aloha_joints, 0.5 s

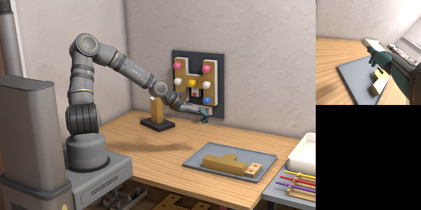R joints -47 38 -66 122 25 4 41, 502 -158 137, 28 -3 -96, 45 -88 15, 0, tips 54 80 67, 19 67 88, 4 71 93. Torso joints 536. Base. Camera -860 -980 759, 76 56 -32, 58 -81 -5
[-0.818, 0.659, -1.148, 2.127, 0.431, 0.065, 0.712, 0.00, 0.054, 0.080, 0.067, 0.019, 0.067, 0.088, 0.004, 0.071, 0.093, 0.536, 0.000, 0.000, 0.000]

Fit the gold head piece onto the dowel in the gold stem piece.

[-0.326, 0.809, -0.983, 1.889, 0.517, 0.242, 0.755, 0.00, 0.054, 0.081, 0.066, 0.020, 0.067, 0.088, 0.004, 0.071, 0.093, 0.536, 0.000, 0.000, 0.000]
